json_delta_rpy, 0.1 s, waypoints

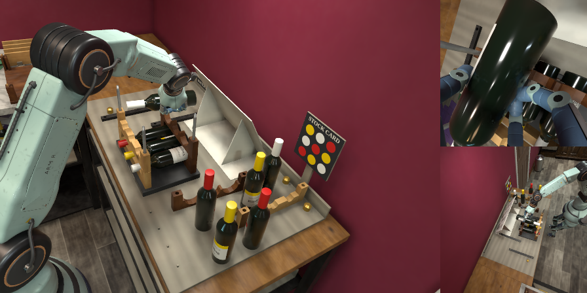R 499 405 239, 20 51 -84, -11 -84 -53, 37, tips 0 -61 146, 6 7 143, -6 7 144. Base. Camera 127 -448 868, 44 62 -65, 86 -49 11

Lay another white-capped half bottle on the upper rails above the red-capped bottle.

{"arm": {"position": {"x": -31.6, "y": 35.4, "z": -60.0}, "rotation": {"roll": -2.4, "pitch": -1.2, "yaw": 6.9}, "grip": 0.16, "thumb": {"thumb_x": 0.0, "thumb_y": 42.7, "thumb_z": -8.5}, "index": {"index_x": -13.8, "index_y": -26.5, "index_z": -17.9}, "middle": {"middle_x": 14.4, "middle_y": -27.4, "middle_z": -19.0}}, "base": {"forward": 0.0, "left": 1.0, "turn_left": 0.0}}
